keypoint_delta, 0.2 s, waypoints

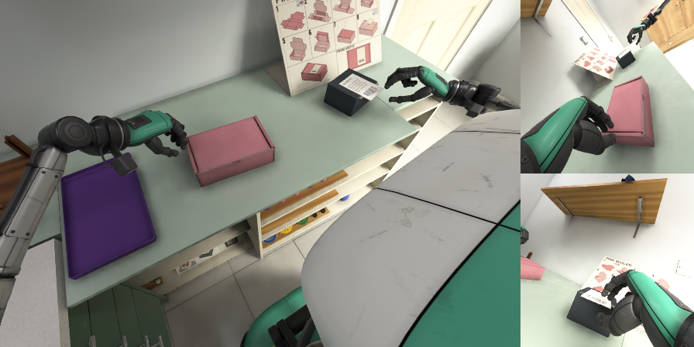R 380 477 606, -78 58 21, -45 -77 45, 29, tips 15 24 124, 24 69 125, 6 69 125, -10 40 66, -22 39 60. L -207 435 366, 14 97 20, -59 24 -77, 8, tips 15 -36 125, 21 -58 125, 4 -58 125, -13 -59 122, -27 -61 109. Base. Camera 1464, -2 83 56, 100 3 0

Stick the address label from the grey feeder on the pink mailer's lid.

R468516511490487508497491501t500500500r500499500l501500501 L499500500498501496503499503t500501499i500500500m500499500r500500500l500500500 B500500500
